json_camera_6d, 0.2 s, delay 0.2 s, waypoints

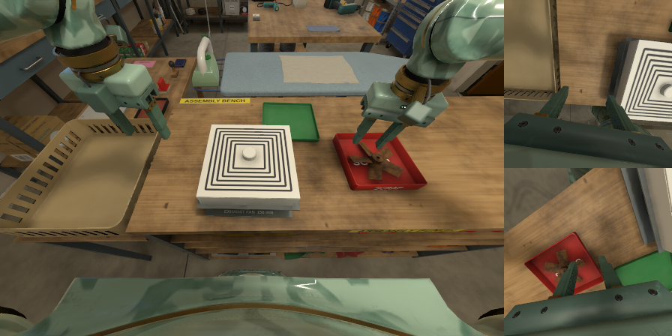R 271 -64 389, 0 55 83, -96 -23 16, 40. L -217 -77 344, 1 55 84, 99 12 -9, 70. Base. Camera 445, 0 -55 -84
{"right": {"position": [0.271, -0.064, 0.389], "rotation": [-0.282, 0.801, -0.529, -0.960, -0.235, 0.156], "gripper": 0.040}, "left": {"position": [-0.217, -0.077, 0.344], "rotation": [0.147, -0.828, 0.541, 0.989, 0.118, -0.088], "gripper": 0.070}, "base": [0.000, 0.000, 0.000]}

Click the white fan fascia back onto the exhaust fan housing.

{"right": {"position": [0.271, -0.064, 0.388], "rotation": [-0.281, 0.804, -0.524, -0.960, -0.230, 0.160], "gripper": 0.040}, "left": {"position": [-0.277, -0.078, 0.347], "rotation": [0.138, -0.827, 0.545, 0.990, 0.118, -0.071], "gripper": 0.070}, "base": [0.000, 0.000, 0.001]}
